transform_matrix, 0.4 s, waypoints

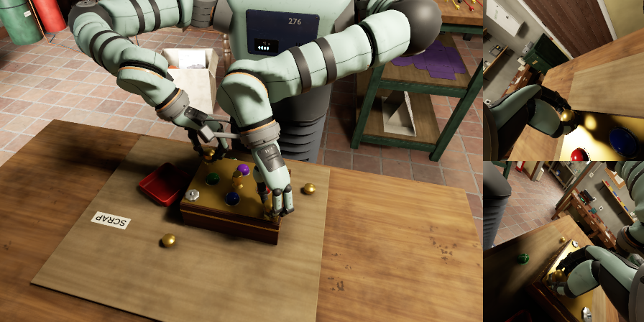R 506 -77 114, 0 -1 -100, -5 100 -1, 17, tips 12 25 104, 21 55 105, 5 55 105. L 606 73 113, 0 1 -100, -68 -74 0, 18, tips 13 -24 104, 20 -54 105, 6 -55 105. Base. Camera 946 119 558, -68 -20 -70, -26 97 -2
right matrix: -0.999 -0.047 0.001 0.506 -0.047 0.999 -0.010 -0.077 -0.001 -0.010 -1.000 0.114; gripper: 0.017; thumb: 0.012 0.025 0.104; index: 0.021 0.055 0.105; middle: 0.005 0.055 0.105
left matrix: 0.737 -0.676 -0.002 0.606 -0.676 -0.737 0.007 0.073 -0.006 -0.004 -1.000 0.113; gripper: 0.018; thumb: 0.013 -0.024 0.104; index: 0.020 -0.054 0.105; middle: 0.006 -0.055 0.105
base: 0.000 0.000 0.000

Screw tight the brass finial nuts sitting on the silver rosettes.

right matrix: -0.660 0.751 -0.005 0.506 0.751 0.660 -0.005 -0.077 -0.001 -0.007 -1.000 0.114; gripper: 0.003; thumb: 0.014 0.042 0.099; index: 0.019 0.046 0.103; middle: 0.004 0.047 0.102
left matrix: -0.066 -0.998 -0.008 0.605 -0.998 0.066 0.004 0.074 -0.003 0.008 -1.000 0.113; gripper: 0.003; thumb: 0.014 -0.038 0.100; index: 0.019 -0.046 0.103; middle: 0.005 -0.048 0.102
